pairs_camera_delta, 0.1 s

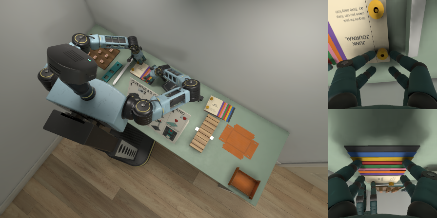R -102 -254 1359, -47 -5 88, -54 81 -24, 76, tips 19 -46 131, 19 46 131, -19 46 131, -19 -46 131. L -181 -365 1390, 7 24 97, -76 -62 21, 26, tips 19 21 131, 19 -21 131, -19 -21 131, -19 21 131. Base. Camera 2009, -2 -30 -95

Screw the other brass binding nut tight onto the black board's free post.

R: position x=+0 y=+2 z=+6 rotation rx=+0.0 ry=+0.0 rz=+0.1 grip=-15 thumb thumb_x=+1 thumb_y=+2 thumb_z=+0 index index_x=+0 index_y=-5 index_z=+1 middle middle_x=+0 middle_y=+1 middle_z=+0 ring ring_x=+0 ring_y=+0 ring_z=+0 | L: position x=-10 y=-5 z=+2 rotation rx=-0.8 ry=-11.4 rz=-36.2 grip=-1 thumb thumb_x=+0 thumb_y=+0 thumb_z=+0 index index_x=+0 index_y=+0 index_z=+0 middle middle_x=+0 middle_y=+0 middle_z=+0 ring ring_x=+0 ring_y=-1 ring_z=+0 | base forward=+0 left=+0 turn_left=+0.0
